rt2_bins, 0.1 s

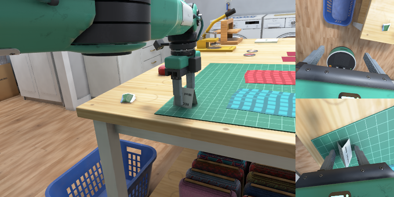R 793 -372 807, -1 0 -100, 99 -16 -1, 54. L 695 56 1038, 0 0 -100, 0 -100 0, 110. Camera 213 -610 1043, 80 49 -35, 50 -86 -9

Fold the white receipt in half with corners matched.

0 128 128 132 128 128 128 130 128 128 128 128 128 128 0
